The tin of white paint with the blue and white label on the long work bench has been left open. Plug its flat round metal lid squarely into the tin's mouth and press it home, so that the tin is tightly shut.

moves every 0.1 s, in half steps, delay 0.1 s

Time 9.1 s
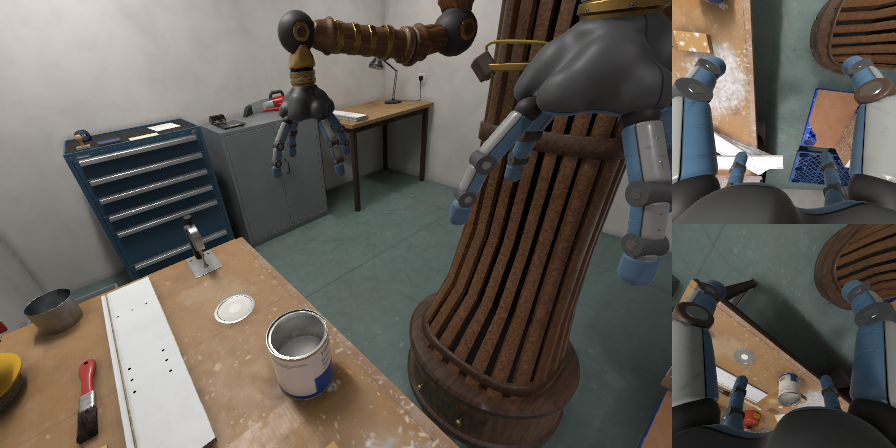C530 R482562447500600500561500421196t500390679i609500679m500609679r391500679e579499485 L563545331500600500504500600195t500610679i610500679m500390679r390500679e653498378

hold
hold
hold
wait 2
L506498505
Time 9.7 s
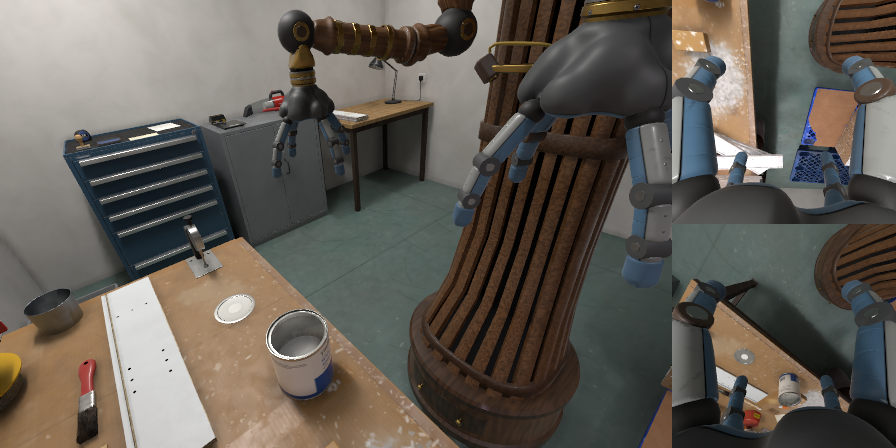C530 R482562447500600500561500421196t500390679i609500679m500609679r391500679e579499485 L563545330501600500504500600195t500610679i610500679m500390679r390500679e653498377

hold
hold
hold
hold
L502504502
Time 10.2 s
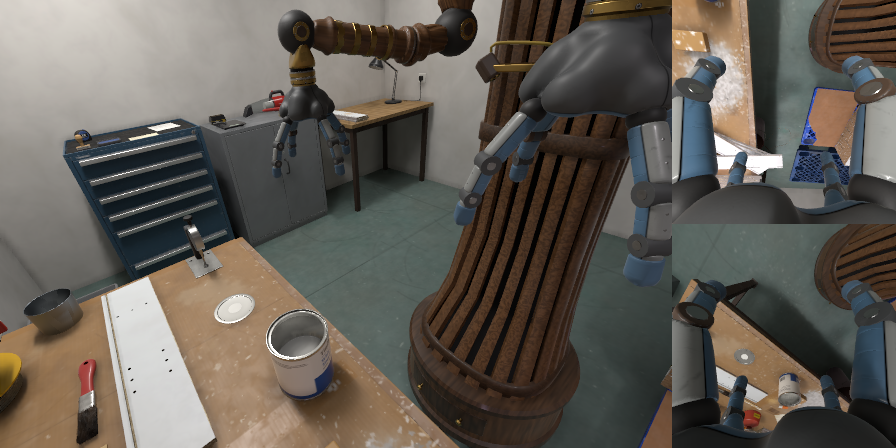C530 R482562447500600500561500421196t500390679i609500679m500609679r391500679e579499485 L564545331501600500504500600195t500610679i610500679m500390679r390500679e654498377

R502498502e494512501 L502510502e494512501
Re494522501 L504518502e494522501
Re492528501 L504522504e496528502
R500496500e490530503 L504526502e496530502
